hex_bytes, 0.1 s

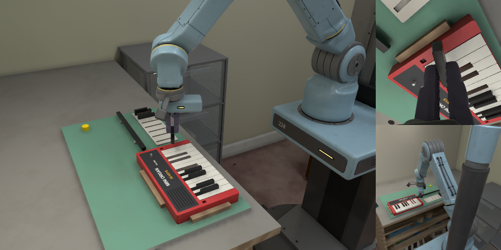R -43 426 735, -1 100 0, 100 1 5, 8. Base. Camera 514, 0 49 87, 100 0 0

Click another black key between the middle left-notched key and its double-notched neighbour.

74A88F7FE7E77E9A87FFA800800800
